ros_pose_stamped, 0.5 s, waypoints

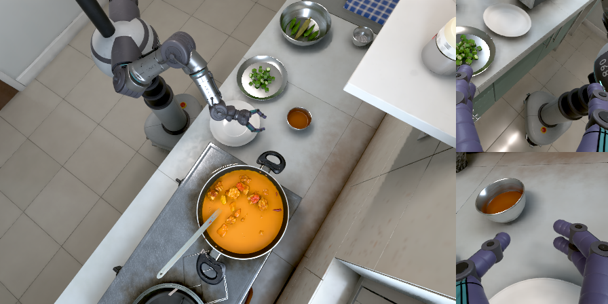R 449 -379 97, 85 -28 -43, -38 -91 -15, 33, tips 0 -23 96, 8 22 97, -8 22 97. L 352 90 301, -20 -81 -54, -98 13 17, 83, tips 0 50 96, 8 -49 97, -8 -49 97. Camera 325 -722 952, -2 29 -96, 98 -18 -7
right_pose: {position: {x: 0.4494, y: -0.3794, z: 0.0968}, orientation: {x: 0.821, y: -0.207, z: 0.531, w: 0.040}}
right_gripper: {position: 0.0331}
right_thumb: {thumb_x: 0.0000, thumb_y: -0.0227, thumb_z: 0.0962}
right_index: {index_x: 0.0076, index_y: 0.0216, index_z: 0.0970}
right_middle: {middle_x: -0.0076, middle_y: 0.0216, middle_z: 0.0970}
left_pose: {position: {x: 0.3521, y: 0.0896, z: 0.3005}, orientation: {x: 0.610, y: -0.633, z: 0.256, w: 0.403}}
left_gripper: {position: 0.0832}
left_thumb: {thumb_x: 0.0000, thumb_y: 0.0500, thumb_z: 0.0960}
left_index: {index_x: 0.0076, index_y: -0.0494, index_z: 0.0967}
left_middle: {middle_x: -0.0076, middle_y: -0.0494, middle_z: 0.0967}

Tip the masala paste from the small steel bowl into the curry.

right_pose: {position: {x: 0.5374, y: -0.3836, z: 0.0866}, orientation: {x: 0.764, y: -0.400, z: 0.505, w: 0.042}}
right_gripper: {position: 0.0334}
right_thumb: {thumb_x: 0.0000, thumb_y: -0.0237, thumb_z: 0.0966}
right_index: {index_x: 0.0076, index_y: 0.0221, index_z: 0.0971}
right_middle: {middle_x: -0.0076, middle_y: 0.0221, middle_z: 0.0971}
left_pose: {position: {x: 0.3520, y: 0.0897, z: 0.3003}, orientation: {x: 0.610, y: -0.633, z: 0.256, w: 0.403}}
